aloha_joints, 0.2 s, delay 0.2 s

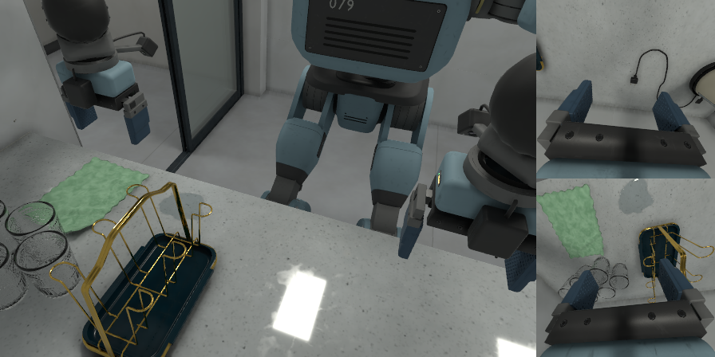R joints 88 50 -82 97 -90 97 -133, 622 -323 250, 0 0 -100, 1 100 0, 94. L joints 93 28 -84 75 90 -98 47, 713 186 281, 0 0 -100, 0 100 0, 94. Torso joints 245. Camera 996 75 582, -70 -25 -67, -35 94 3
[1.616, 0.488, -1.463, 1.313, 1.577, -1.706, 0.827, 1.00, 1.540, 0.881, -1.428, 1.690, -1.578, 1.690, -2.326, 1.00, 0.245]

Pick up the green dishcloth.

[1.617, 0.488, -1.463, 1.314, 1.577, -1.706, 0.828, 1.00, 1.517, 1.118, -1.400, 1.851, -1.564, 1.690, -2.367, 1.00, 0.245]
